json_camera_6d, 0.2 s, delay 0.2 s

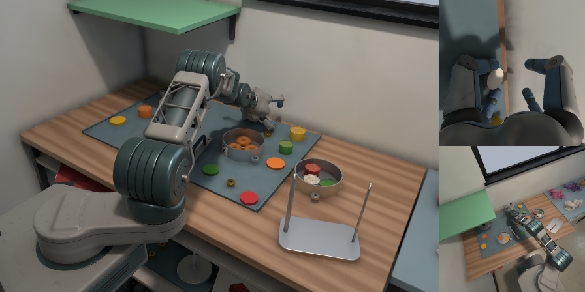R 172 -125 1323, 47 11 88, 82 -43 -38, 75, tips 0 -47 157, 47 0 157, 0 47 157, -47 0 157. Base. Camera 667, 2 -84 -55
{"arm": {"position": [0.172, -0.125, 1.323], "rotation": [-0.335, -0.896, 0.291, 0.816, -0.430, -0.385], "gripper": 0.075, "thumb": [0.000, -0.047, 0.157], "index": [0.047, 0.000, 0.157], "middle": [0.000, 0.047, 0.157], "ring": [-0.047, 0.000, 0.157]}, "base": [0.000, 0.000, 0.000]}

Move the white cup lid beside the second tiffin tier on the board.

{"arm": {"position": [0.172, -0.123, 1.325], "rotation": [-0.336, -0.896, 0.290, 0.816, -0.430, -0.386], "gripper": 0.067, "thumb": [0.000, -0.043, 0.157], "index": [0.042, 0.000, 0.157], "middle": [0.000, 0.043, 0.157], "ring": [-0.042, 0.000, 0.157]}, "base": [0.000, 0.000, 0.000]}
